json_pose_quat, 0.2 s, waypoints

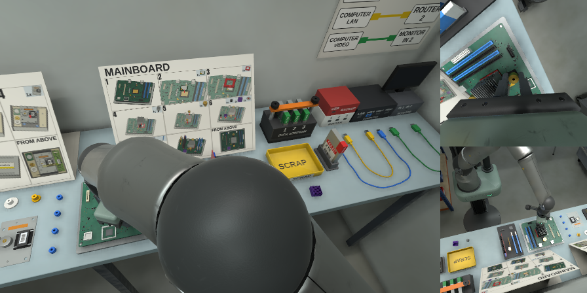R 440 371 51, 0 0 -100, -90 43 0, 21. Base. Camera 135 258 668, 60 -20 -78, -24 -97 6
{"arm": {"position": [0.440, 0.371, 0.051], "rotation": [0.002, -0.532, 0.847, 0.000], "gripper": 0.021}, "base": [0.000, 0.000, 0.000]}

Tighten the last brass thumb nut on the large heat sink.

{"arm": {"rotation": [0.002, -0.460, 0.888, 0.000], "gripper": 0.015}}
